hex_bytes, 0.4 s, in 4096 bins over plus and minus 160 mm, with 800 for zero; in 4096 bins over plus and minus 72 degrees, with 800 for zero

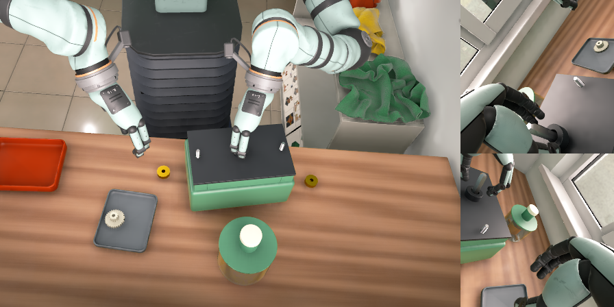R -123 596 405, 0 100 0, 64 0 -77, 36, tips 12 15 104, 18 64 105, 4 64 105. L 74 633 437, 0 100 0, 28 0 96, 34, tips 13 -16 104, 17 -62 105, 3 -62 105. Base. Camera 791, 7 84 54, 100 -8 0

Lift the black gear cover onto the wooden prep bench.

80E8148078008008008ED8008008008008008008008008007F27FD805800800800952800800800800800800800800800800800800
